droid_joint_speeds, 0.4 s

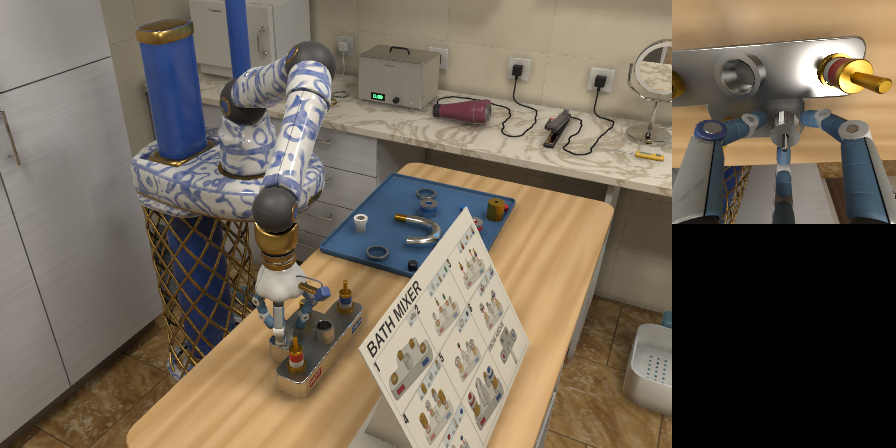R joints 20 58 -45 83 45 58 47, 429 -397 64, 0 1 -100, -54 -84 0, 44, tips 0 -30 146, 26 15 146, -26 15 146. Torso joints 591. Base. Camera 959 -1096 810, -44 74 -52, 86 50 -2

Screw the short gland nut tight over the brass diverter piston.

[0.19, -0.14, 0.35, 0.03, -0.35, -0.17, -1.81, 0.69, 0.000, 0.000, 0.000, 0.000, 0.000, 0.000, 0.000, 0.000, 0.000, 0.003, 0.000, 0.000, 0.000]
